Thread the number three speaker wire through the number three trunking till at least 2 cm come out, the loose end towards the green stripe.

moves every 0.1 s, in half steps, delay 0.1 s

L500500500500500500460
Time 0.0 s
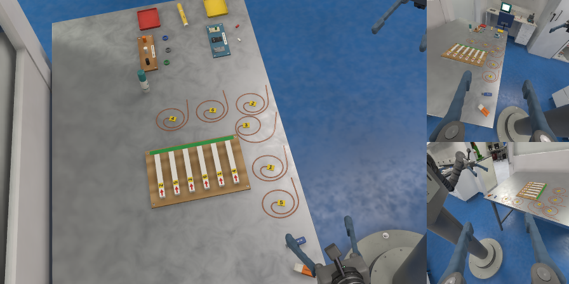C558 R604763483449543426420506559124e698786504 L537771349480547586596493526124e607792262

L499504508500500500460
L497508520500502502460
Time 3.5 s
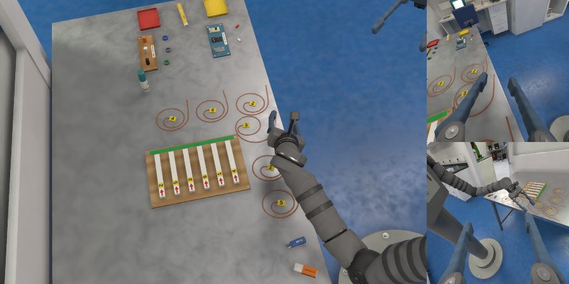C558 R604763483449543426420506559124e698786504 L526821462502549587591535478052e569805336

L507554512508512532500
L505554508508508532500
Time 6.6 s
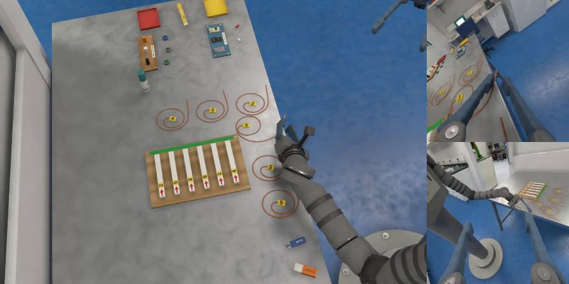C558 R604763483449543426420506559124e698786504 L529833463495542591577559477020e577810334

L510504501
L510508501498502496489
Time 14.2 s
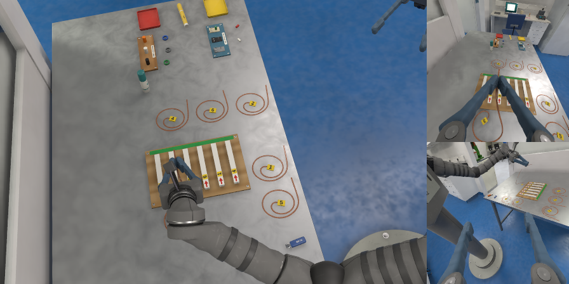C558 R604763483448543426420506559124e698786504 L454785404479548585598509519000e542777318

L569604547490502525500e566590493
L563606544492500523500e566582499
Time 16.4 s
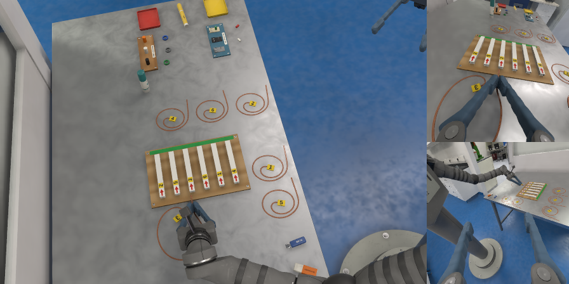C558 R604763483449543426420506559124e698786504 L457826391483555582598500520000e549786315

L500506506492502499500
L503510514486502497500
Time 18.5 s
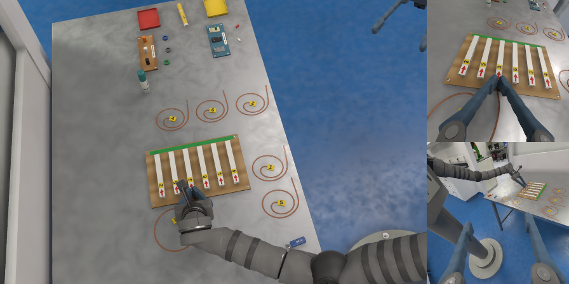C558 R604763483449543426420506559124e698786504 L456829404487566574598500518009e543779327

hold
L500500500
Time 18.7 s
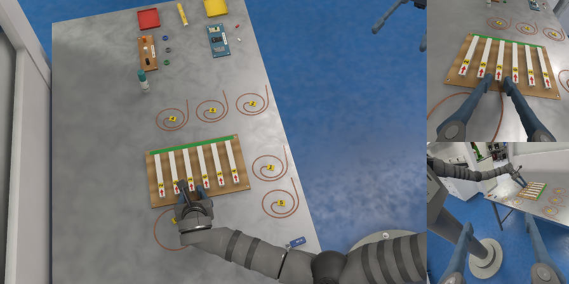C558 R604763483449543426420506559124e698786504 L456829404487565574598500518028e543779327

L502492496
L505486492504498502500
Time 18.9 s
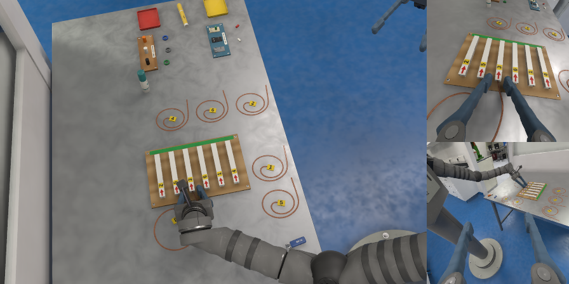C558 R604763483449543426420506559124e698786504 L456828404487566574598500518028e543780326

L512484475510492503500
L517488459516486505500
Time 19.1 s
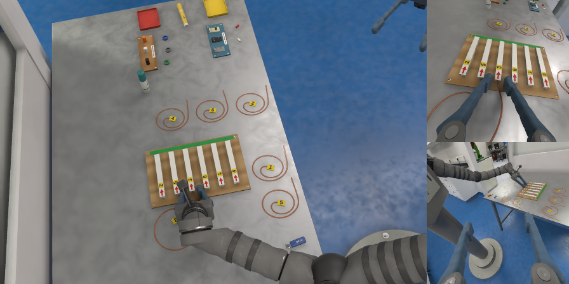C558 R604763483448543426420506559124e698786504 L457827403485564575598500520028e545782323

L517492455518486505500
L513496461516488505500e545546459
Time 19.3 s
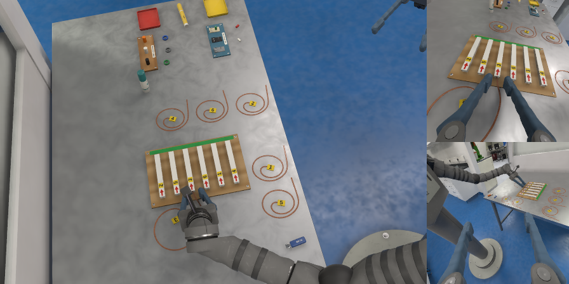C558 R604763483448543426420506559124e698786504 L458826399481561577597500523028e547784320

L506498477e529530480
hold
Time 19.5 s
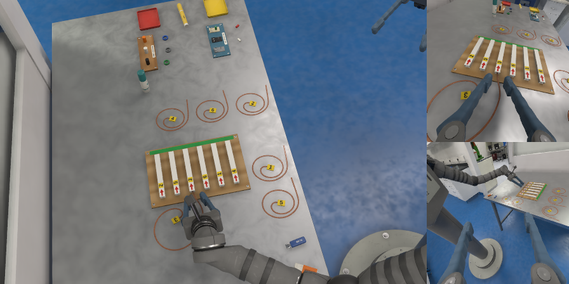C558 R604763483448543426420506559124e698786504 L459826396477557579596501527028e552790315

hold
hold
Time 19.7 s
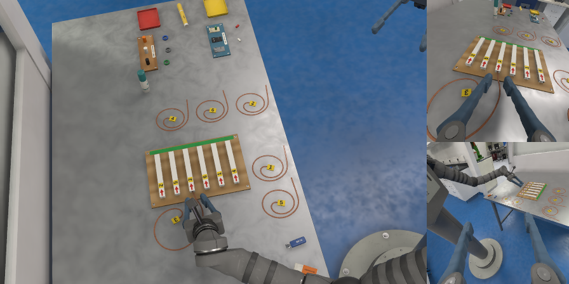C558 R604763483448543426420506559124e698786504 L459826396477556580596501527028e553790315

hold
L506508502506494500488
L512516503508488499500
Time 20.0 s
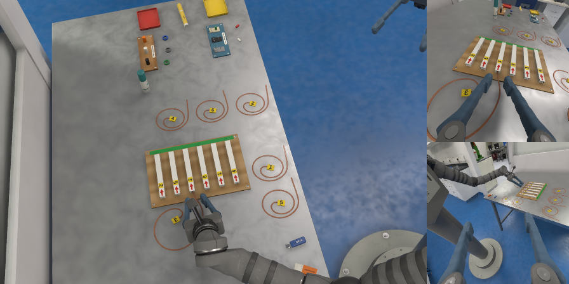C558 R604763483448543426420506559124e698786504 L459826396477556580596501527028e553790315

L514526501510488501500
L508524499
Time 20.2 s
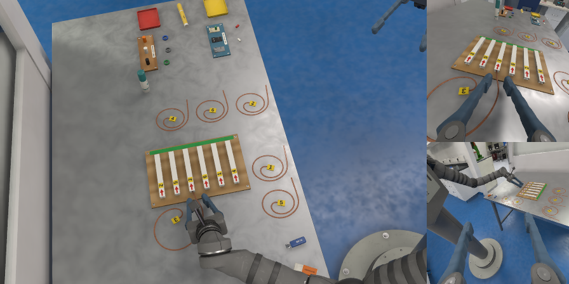C558 R604763482449543426420506559124e698786504 L461827396474554580595499531024e555793315

L502518500
L500510500502498500500
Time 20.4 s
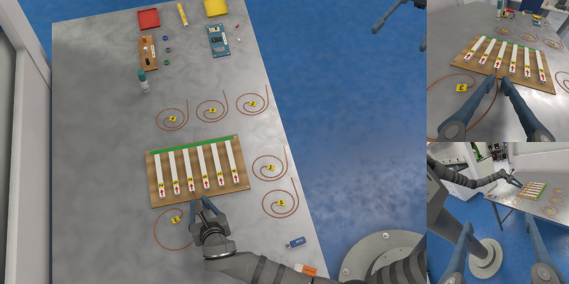C558 R604763483448543426420506559124e698786504 L461830396472552581594500533016e558795314

hold
L500504502502500500484
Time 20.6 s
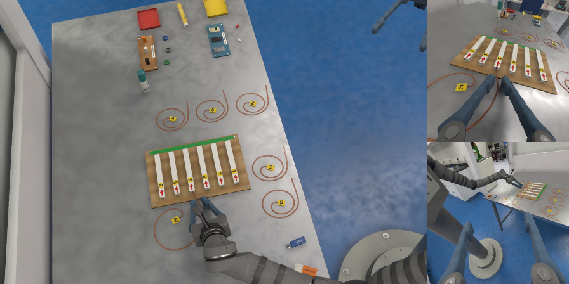C558 R604763483448543426420506559124e698786504 L461830396472551581594499533016e558796314

hold
L502502502
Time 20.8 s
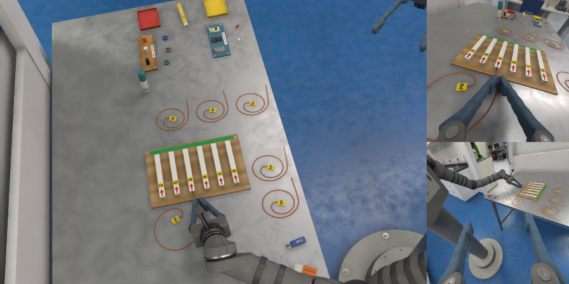C558 R604763482449543426420506559124e698786504 L461830396471551581594500533000e558796315

hold
L500500502498500498500
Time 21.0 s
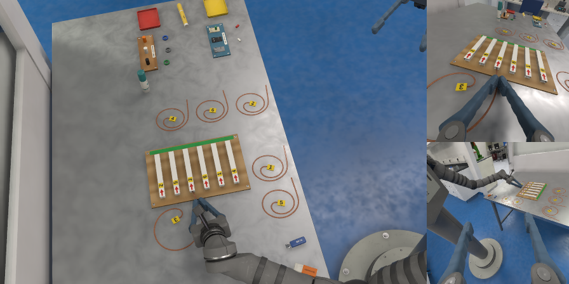C558 R604763482449543426420506559124e698786504 L461830396472551581594500533000e558796315

L497494508496504498500
L489488517492506497500
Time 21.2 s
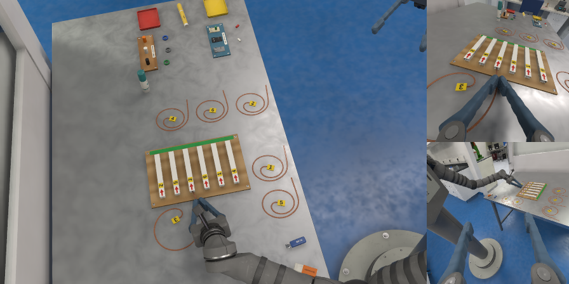C558 R604763482449543426420506559124e698786504 L461830396472552581594499533000e558795315

L480488527488508497500
L476492534486510497500
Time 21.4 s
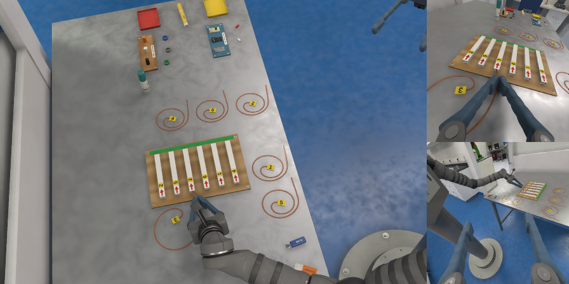C558 R604763483449543426420506559124e698786504 L460829398475554580595499531000e554793317

L479498538486510495500
L480500531488510497528
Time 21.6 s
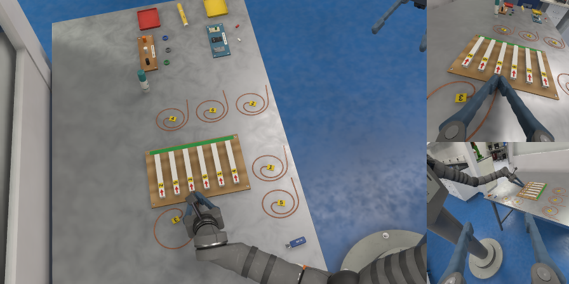C558 R604763482449543426420506559124e698786504 L458829401477557579596500528000e552791318

L487500519
hold
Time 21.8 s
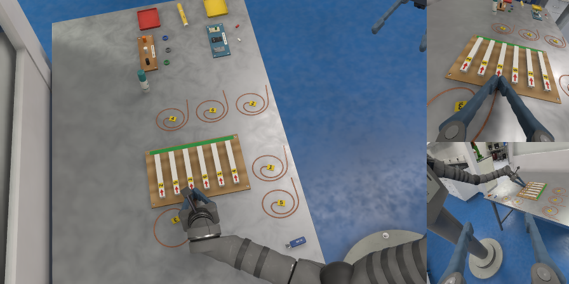C558 R604763483449543426420506559124e698786504 L456829403480560578597499525000e548786322

L498500502498500500500
hold
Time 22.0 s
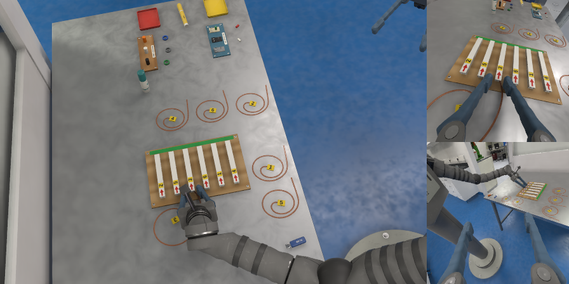C558 R604763482449543426420506559124e698786504 L456828404480561577597500525028e547785324

hold
L500500500
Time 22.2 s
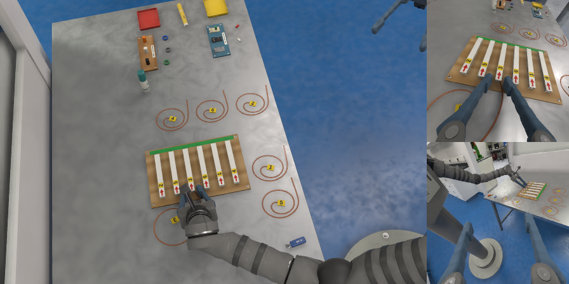C558 R604763483449543426420506559124e698786504 L456828404480561577597500525028e547785324

L504492498
L507486491
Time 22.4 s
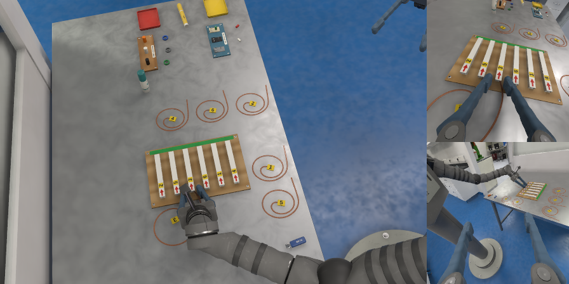C558 R604763483449543426420506559124e698786504 L456828404480561577597500525028e547785324

L514482475504500500500
L519488461510502501500
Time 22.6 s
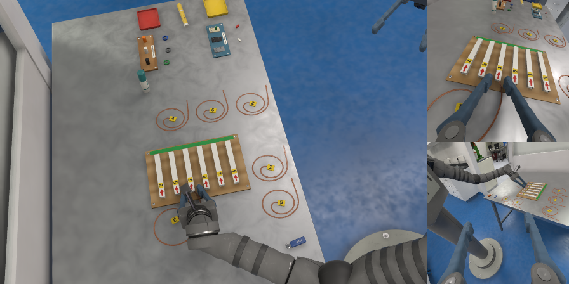C558 R604763483448543426420506559124e698786504 L457827403480561577597500525028e548786321

L519494457512502501500
L516496465510502503500
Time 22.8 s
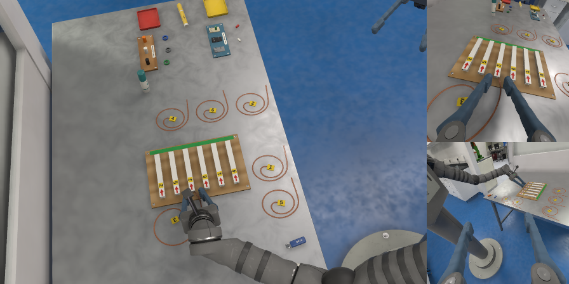C558 R604763483448543426420506559124e698786504 L458826399480559579597499525028e549787319

L509498479
hold
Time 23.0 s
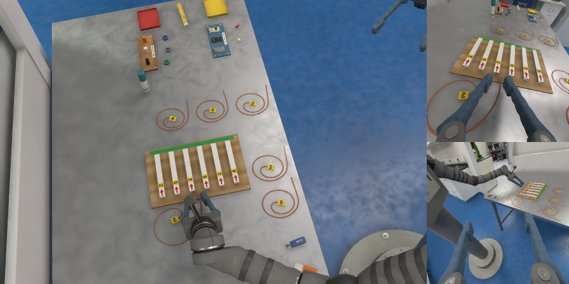C558 R604763483448543426420506559124e698786504 L460826396480556580597500524028e551789315

hold
hold
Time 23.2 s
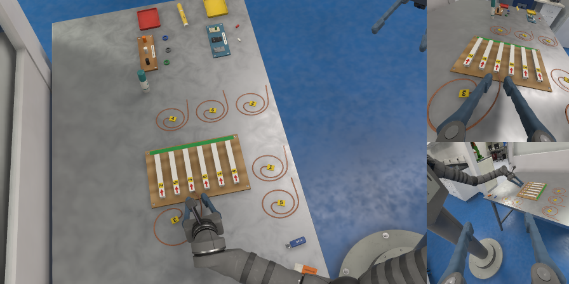C558 R604763483448543426420506559124e698786504 L460826396480556581597500524028e552789314

L510508495504512500488
L518516493506522502500
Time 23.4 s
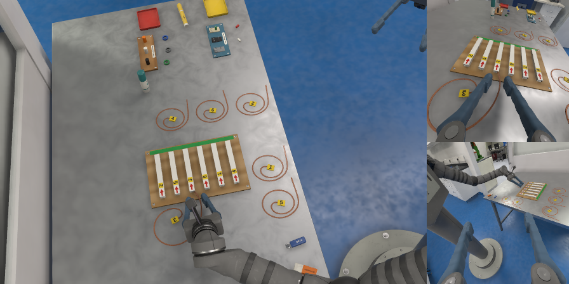C558 R604763483448543426420506559124e698786504 L460826396480556581597500524028e552789314

L518524493508522501500
L512524495508514501500
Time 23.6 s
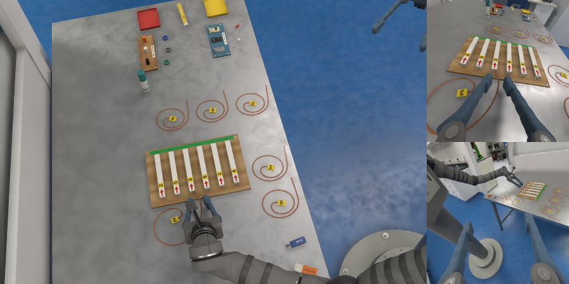C558 R604763482449543426420506559124e698786504 L462827395486554583599500517019e551788315

L506518500
hold
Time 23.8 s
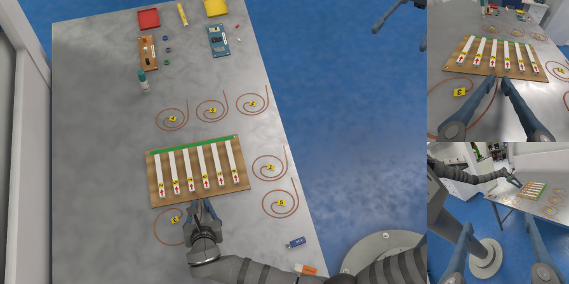C558 R604763483449543426420506559124e698786504 L463830395489551585599500513016e550787316

L502504500
L502504500500500500484
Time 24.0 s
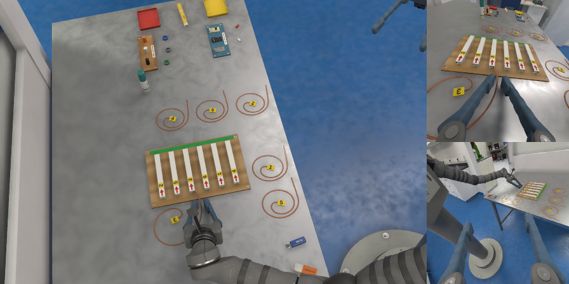C558 R604763483449543426420506559124e698786504 L463830395489551585599500513016e550787316

hold
hold
hold
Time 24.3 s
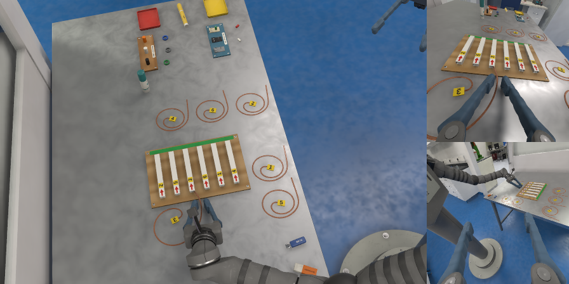C558 R604763483448543426420506559124e698786504 L463830395489551585599500513002e550787316

L500500502498498498500
L493496509496490498500
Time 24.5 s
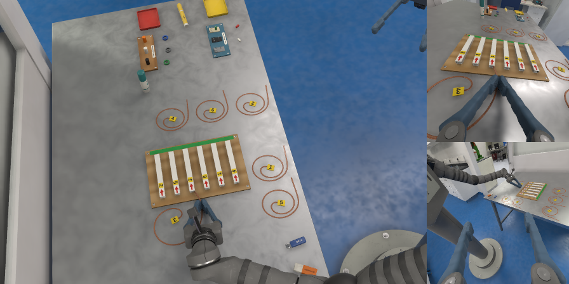C558 R604763483449543426420506559124e698786504 L463830395489551585599500513000e550787316

L483490517492478497500e516520503
L474488528488466497500e521526513
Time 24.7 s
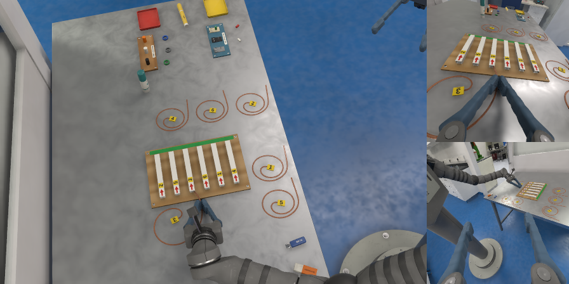C558 R604763482449543426420506559124e698786504 L463830395488552585599499514000e550788316

L468490536486460497500
L467496538486460497500
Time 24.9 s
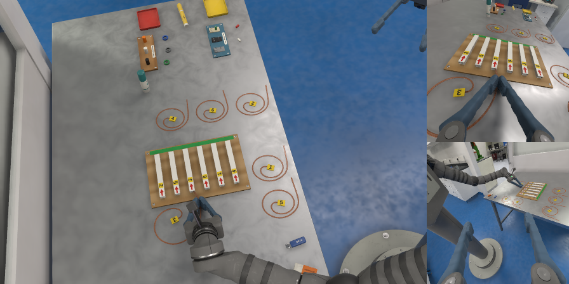C558 R604763483449543426420506559124e698786504 L460829398479556580597499526000e553791318

L470500536488466497528
L480498525492476499500
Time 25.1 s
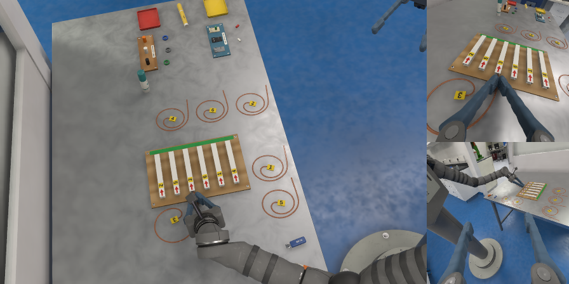C558 R604763482449543426420506559124e698786504 L458829400473559576594499535000e553791319

hold
hold
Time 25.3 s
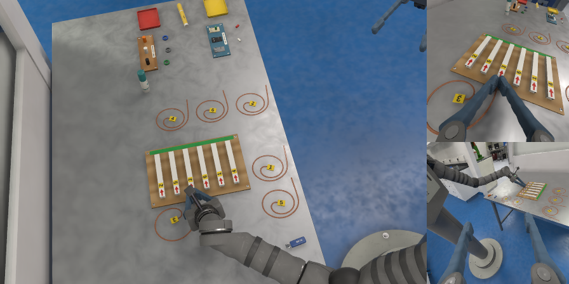C558 R604763483449543426420506559124e698786504 L456829403466561571590500543000e553792321

hold
hold
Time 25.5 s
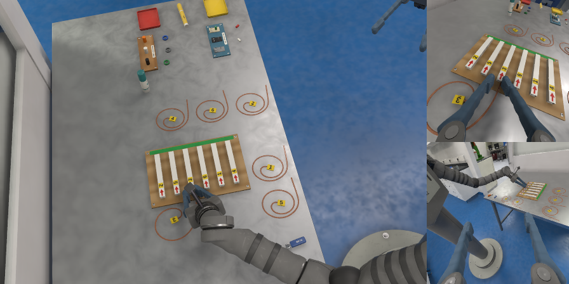C558 R604763482449543426420506559124e698786504 L455828404465562571590500544028e553792321

L502500498
L506492494502502500500
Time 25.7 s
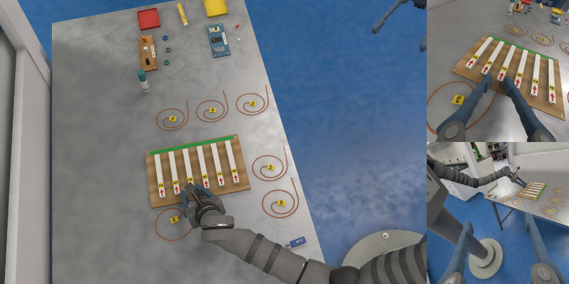C558 R604763483449543426420506559124e698786504 L456828404465562571590500544028e553792321

L511484487502506500500
L518482473506518502500
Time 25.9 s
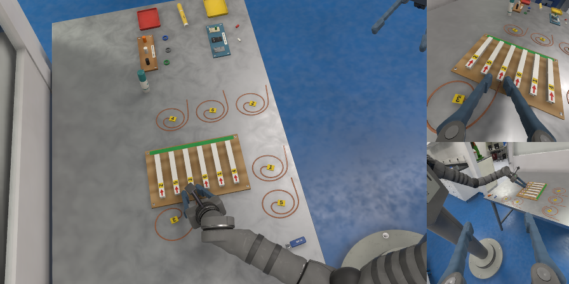C558 R604763483449543426420506559124e698786504 L456827403466561571590500543028e554792320

L523488460508528503500
L523496454510532503500
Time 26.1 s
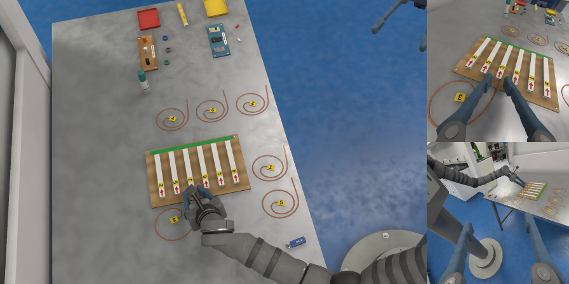C558 R604763483448543426420506559124e698786504 L458826401469560574592500539028e554792319

L519498461510530503500
L512498475
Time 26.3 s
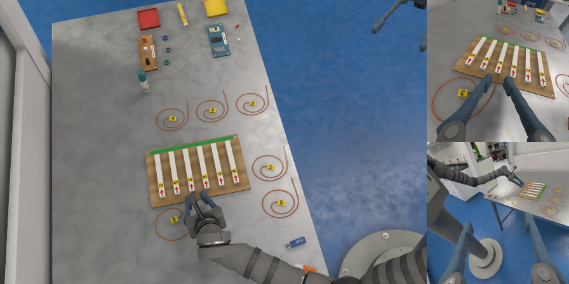C558 R604763482448543426420506559124e698786504 L460826397476558578595500530028e553791315

hold
L502498496
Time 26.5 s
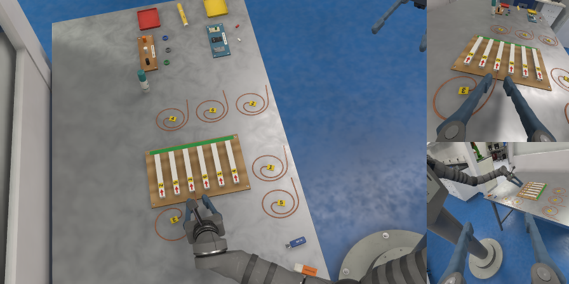C558 R604763483448543426420506559124e698786504 L461826395480556581597500524028e552790313

hold
hold
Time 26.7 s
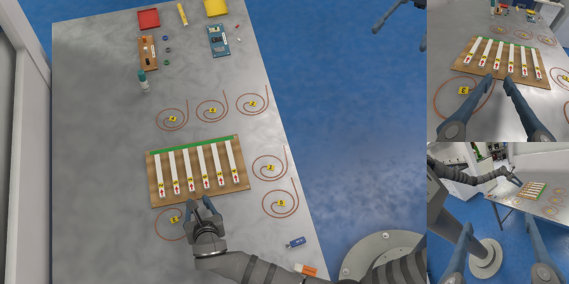C558 R604763483448543426420506559124e698786504 L461826394480556581597500524028e552789313

L498504498502510500494
L496508498502520500488
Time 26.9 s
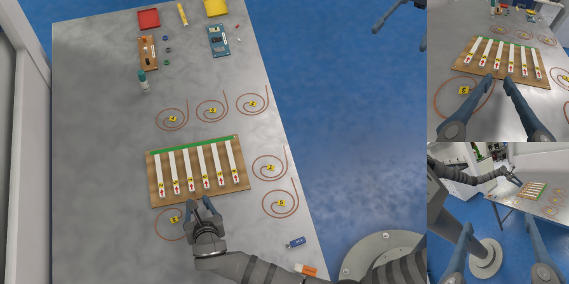C558 R604763482449543426420506559124e698786504 L461826394480556581597500524028e552789313

L494512496504528502500
L494516496506528502500
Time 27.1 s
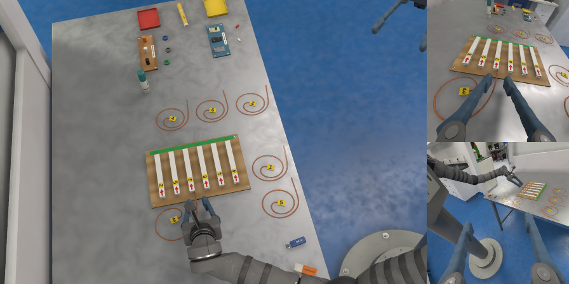C558 R604763483449543426420506559124e698786504 L460827394488555583599500515016e548785316

L496518496506520502500
L498518498506512500500
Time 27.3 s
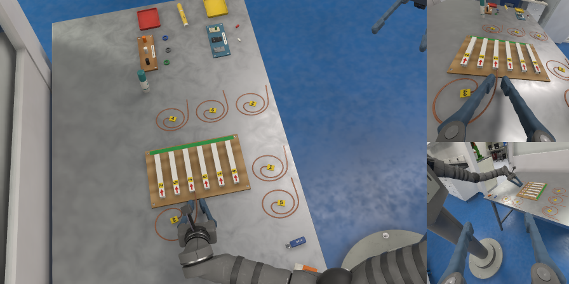C558 R604763483449543426420506559124e698786504 L460828394493552585600500508016e544781319

L500514500
L500508500
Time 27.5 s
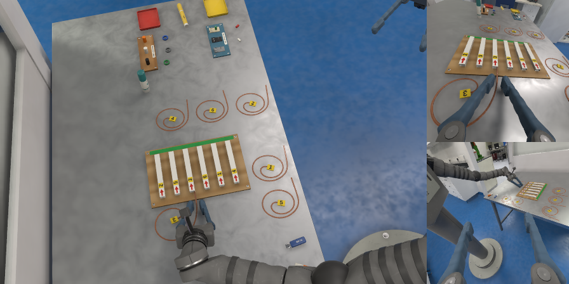C558 R604763483449543426420506559124e698786504 L460830394495551586600500506016e543780321

hold
L500504500498500500484
hold
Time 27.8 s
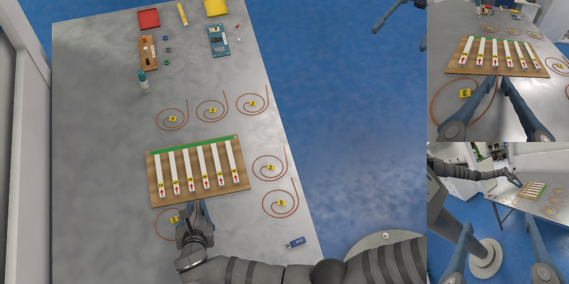C558 R604763483449543426420506559124e698786504 L460830394495551586600500505016e543779322

hold
hold
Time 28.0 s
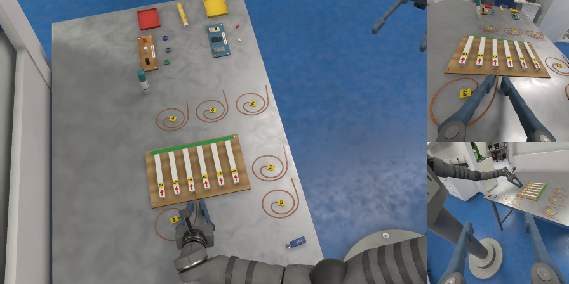C558 R604763483448543426420506559124e698786504 L460830394495551586600500505016e543779322

hold
hold
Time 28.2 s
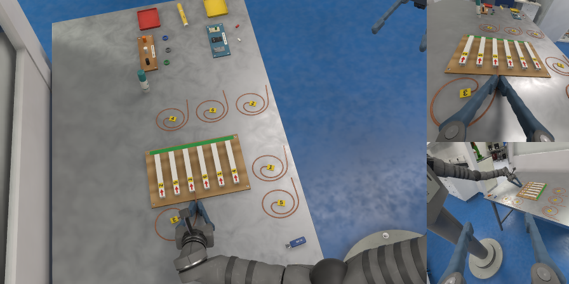C558 R604763483448543426420506559124e698786504 L460830393495552585600500505000e543779322

L500502502500498500500
L498496506498488500500
